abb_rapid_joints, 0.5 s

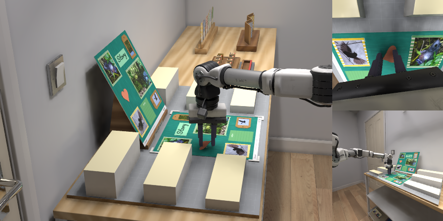R joints -41 95 98 84 84 83 46, 823 -2 35, 0 0 -100, 100 3 0, 26. Torso joints 614. Base. Camera 870 1349 746, 5 -91 -41, -100 -4 -3
MoveAbsJ [-41.2,95.3,98.2,83.9,84.1,82.5,46.4], vmax, fine, tool0;
g_MoveTo 26.2;
Set_torso [613.9];
Set_base [0.0,0.0,0.0];

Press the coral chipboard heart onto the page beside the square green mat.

MoveAbsJ [-41.0,95.1,98.0,83.9,84.3,82.7,54.9], vmax, fine, tool0;
